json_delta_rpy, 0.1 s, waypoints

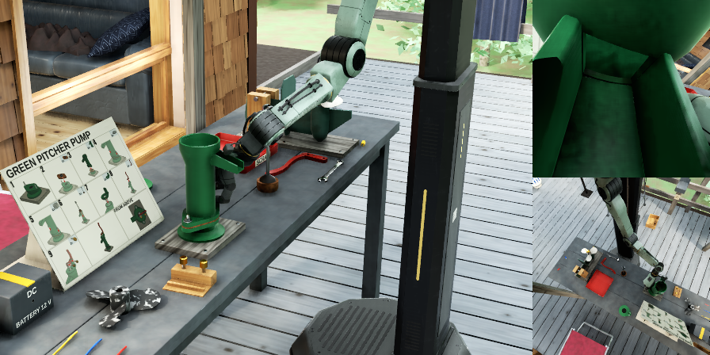R 342 488 856, 11 21 -97, 90 -44 0, 1, tips 21 41 128, 26 68 131, 8 54 76, -14 52 67. Base. Camera -607 2273 1761, 38 -84 -38, -91 -41 1

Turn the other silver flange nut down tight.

{"arm": {"position": {"x": -0.6, "y": -1.3, "z": -1.2}, "rotation": {"roll": -0.2, "pitch": -0.2, "yaw": 0.1}, "grip": 0.04, "thumb": {"thumb_x": -0.6, "thumb_y": -4.1, "thumb_z": 0.4}, "index": {"index_x": -0.7, "index_y": 3.6, "index_z": -0.2}, "middle": {"middle_x": 0.0, "middle_y": -0.4, "middle_z": 0.3}, "ring": {"ring_x": 0.5, "ring_y": -0.8, "ring_z": 0.3}}}
